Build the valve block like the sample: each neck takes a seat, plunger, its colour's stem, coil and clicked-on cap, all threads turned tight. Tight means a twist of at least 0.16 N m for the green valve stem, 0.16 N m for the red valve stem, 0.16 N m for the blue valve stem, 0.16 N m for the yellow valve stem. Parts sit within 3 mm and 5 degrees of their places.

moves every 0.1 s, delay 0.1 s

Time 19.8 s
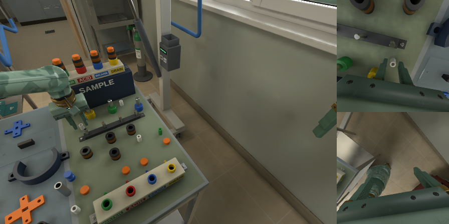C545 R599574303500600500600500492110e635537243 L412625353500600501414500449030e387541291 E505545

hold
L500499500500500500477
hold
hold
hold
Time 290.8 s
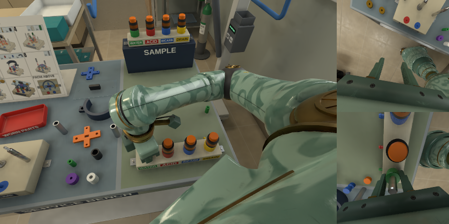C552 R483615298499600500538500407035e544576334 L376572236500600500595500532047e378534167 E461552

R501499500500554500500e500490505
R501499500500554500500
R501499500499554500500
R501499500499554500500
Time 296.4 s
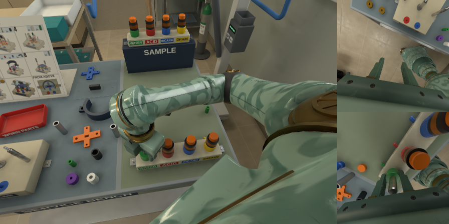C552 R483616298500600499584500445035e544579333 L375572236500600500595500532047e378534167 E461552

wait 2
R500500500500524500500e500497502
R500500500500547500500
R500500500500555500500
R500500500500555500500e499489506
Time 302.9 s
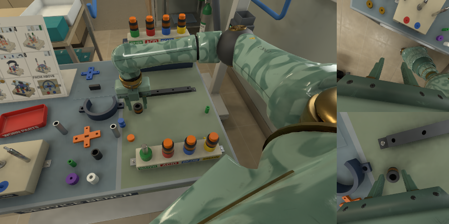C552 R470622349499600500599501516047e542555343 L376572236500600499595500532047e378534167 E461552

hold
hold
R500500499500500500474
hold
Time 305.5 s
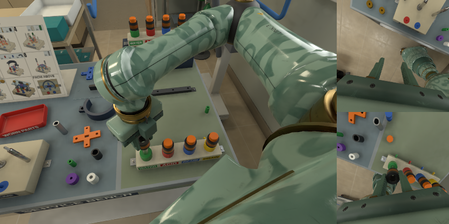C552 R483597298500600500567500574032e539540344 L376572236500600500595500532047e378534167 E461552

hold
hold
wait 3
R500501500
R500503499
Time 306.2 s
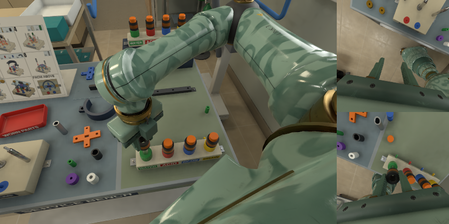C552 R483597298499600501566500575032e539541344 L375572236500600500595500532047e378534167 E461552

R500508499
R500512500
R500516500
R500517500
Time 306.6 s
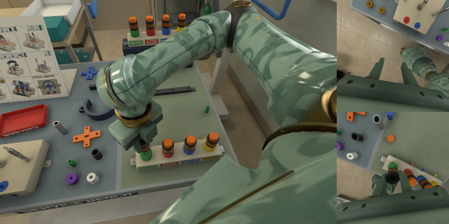C552 R483600298500600501566500575032e539543344 L376572236500600500595500532047e378534167 E461552

R500514499
R501511499
R501508500
R501505500
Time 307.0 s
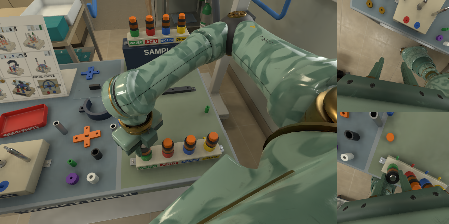C552 R483606298500600501566500575032e539548344 L375572236500600500595500532047e378534167 E461552

R500502500
hold
hold
hold
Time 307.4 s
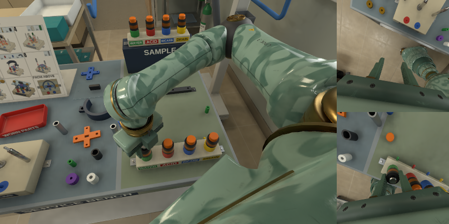C552 R483608298500600500566500575032e539549343 L375572236500600500595500532047e378534167 E461552

R501499500500500500513
Re501504499
hold
R500500499
hold
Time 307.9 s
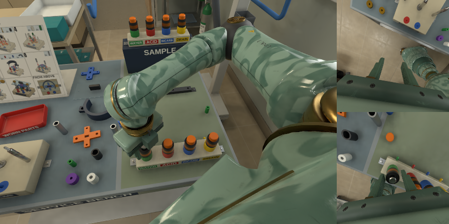C552 R483608298500600501566500575045e540550343 L375572236500600500595500532047e378534167 E461552

hold
hold
R501489500500506500500
R499478502500512500500
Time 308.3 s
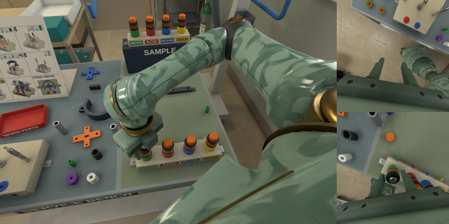C552 R483608298500600500567500574045e539550343 L375572236500600500595500532047e378534167 E461552

R491478510500515501500
R483486520499515500493
R477502528499515500500
R473517532500515500500
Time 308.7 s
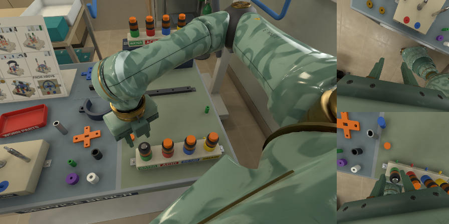C552 R478600304499600500582501558038e539543344 L375572236500600500595500532047e378534167 E461552

R474527531500515500500
R478531528500514501500
R487531517501508501500e497524496
R496530507
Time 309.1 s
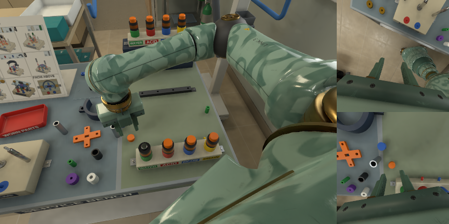C552 R468612317499600499592501540038e536549343 L376572236500600500595500532047e378534167 E461552

R500523500
R500514499
R500507499500500500500
hold
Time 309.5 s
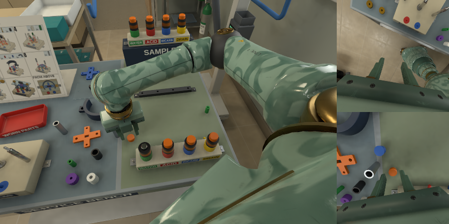C552 R467620317499600500592501539038e535556342 L376572236500600500595500532047e378534167 E461552

R501500500
hold
hold
hold
R500506500
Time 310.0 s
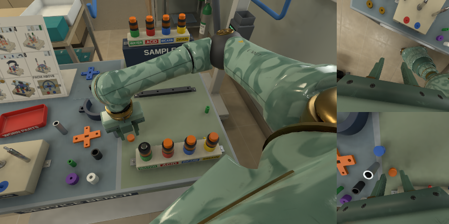C552 R468620317499600500592501539038e535556342 L375572236500600500595500532047e378534167 E461552

R501512500
R501512500
R500508500
hold
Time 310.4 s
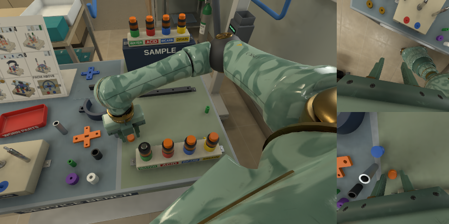C552 R468624317499600500592501539038e535558341 L376572236500600500595500532047e378534167 E461552

hold
hold
R501500500500500500475
hold
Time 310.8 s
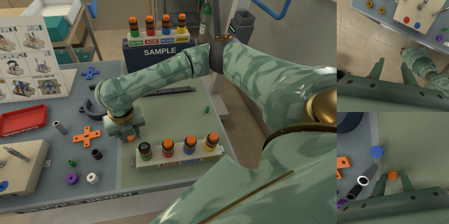C552 R468625317499600500592501539038e535559341 L376572236500600500595500532047e378534167 E461552

hold
hold
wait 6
R500490500
R501478500
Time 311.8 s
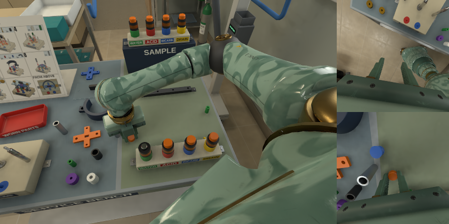C552 R468625317500600500592501539024e535559341 L376572236500600500595500532047e378534167 E461552

R502464498500498500500
R504457494500495500500
R512459485500491500500
R521465476500488500500
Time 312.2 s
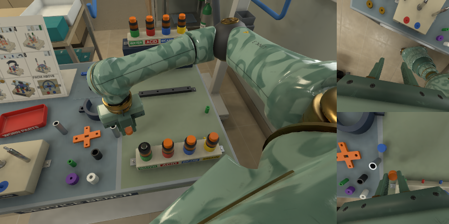C552 R469609316499600500590501544024e536550343 L376572236500600500595500532047e378534167 E461552

R525471470500487500500
R526477469500487499500e505486502
R524484472500487499500e504492501
R519492478500487499500
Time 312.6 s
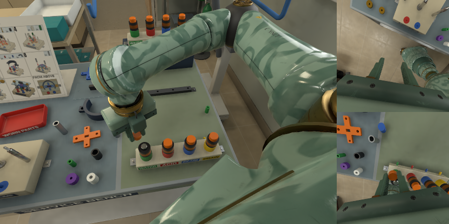C552 R479598303498600501580501560024e539542344 L376572236500600500595500532047e378534167 E461552

R512500486499487499500
R505506493499487499500
R501505498500492500500
R500502500
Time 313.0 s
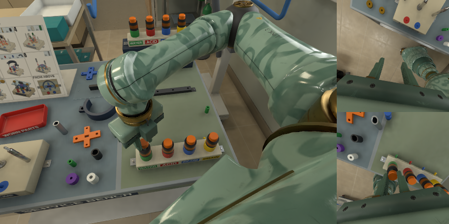C552 R483599298499600500568501574024e540543344 L375572236500600500595500532047e378534167 E461552

hold
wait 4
R500501499
R500503499
R500506499
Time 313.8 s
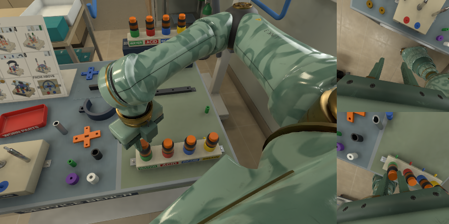C552 R483599298499600500567501574024e540543344 L375572236500600500595500532047e378534167 E461552

R501508499
R501508500
R500505500
R500503500
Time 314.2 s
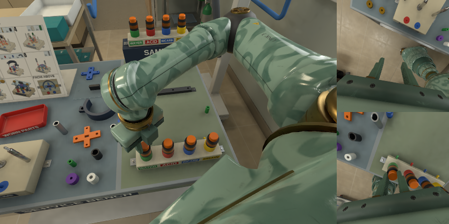C552 R483602298499600500567501574024e540546344 L375572236500600500595500532047e378534167 E461552

hold
hold
R500500500
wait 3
R500500500500500500511
hold
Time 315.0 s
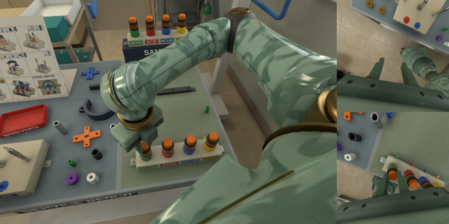C552 R483602298499600500567501574024e540546344 L375572236500600500595500532047e378534167 E461552

hold
hold
R501498499
R501495499
R500493500
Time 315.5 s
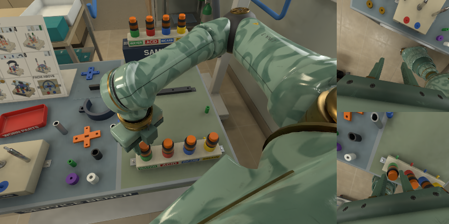C552 R483602298499600500567501574035e540546344 L375572236500600500595500532047e378534167 E461552

R500492500
R500493500
hold
hold
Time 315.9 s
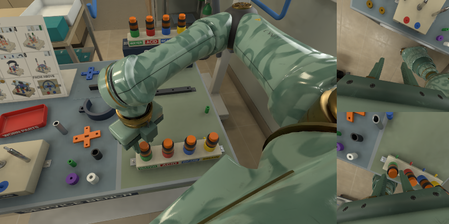C552 R483599298499600500567501574035e539543344 L375572236500600500595500532047e378534167 E461552

R501500500500500500478
hold
hold
R500499499
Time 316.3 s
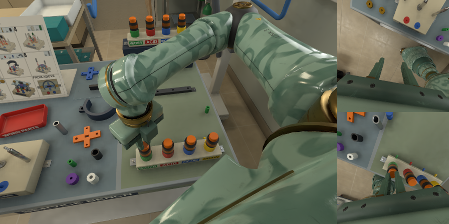C552 R483599298499600500567501574013e540543344 L375572236500600500595500532047e378534167 E461552

hold
R500502500
R500504500
R501506500
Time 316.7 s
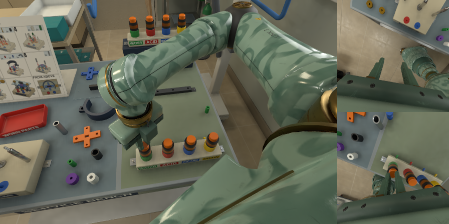C552 R483599298499600500567501574013e539543344 L375572236500600500595500532047e378534167 E461552

R501506500
R501509500
R501512500
hold
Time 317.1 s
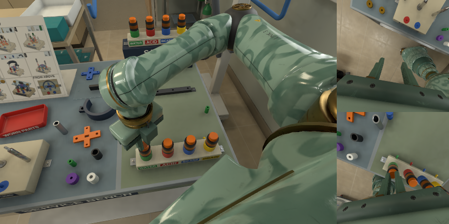C552 R483600299499600500567501574013e539544345 L375572236500600500595500532047e378534167 E461552

hold
R500502500
R499491502500500499540
R493476509500500500540
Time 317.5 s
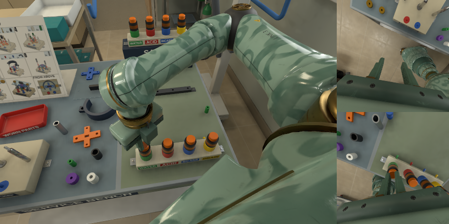C552 R483600298499600500567501574013e539544344 L375572236500600500595500532047e378534167 E461552

R488465515500500500540
R484464519500500500522e499479500
R483468522
R485475520
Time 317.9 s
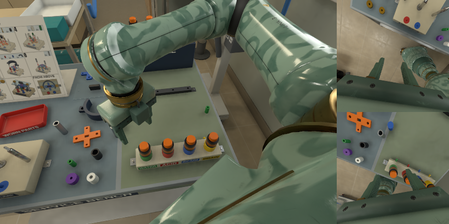C552 R478588304499600500567500574070e539535344 L375572236500600500595500532047e378534167 E461552

R487479516
R491485511
R495492506
R498497503
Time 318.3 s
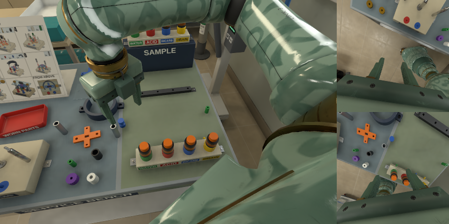C552 R473579311499600500567501574070e537530344 L375572236500600500595500532047e378534167 E461552

hold
hold
hold
hold
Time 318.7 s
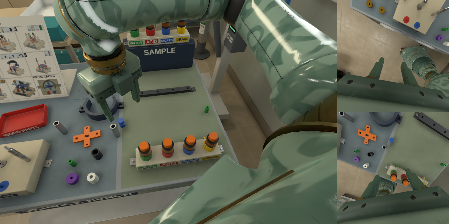C552 R472578312499600500567500574070e537529344 L375572236500600500595500532047e378534167 E461552

hold
hold
hold
hold
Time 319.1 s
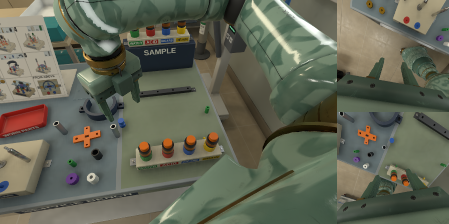C552 R472579312499600500567500574070e537529344 L375572236500600500595500532047e378534167 E461552

hold
hold
hold
hold
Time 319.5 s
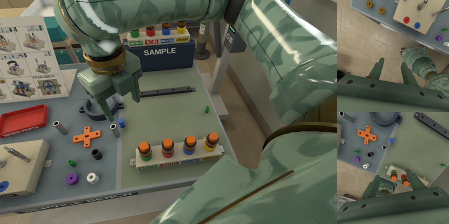C552 R472579312499600500567500574070e537529344 L375572236500600500595500532047e378534167 E461552

done
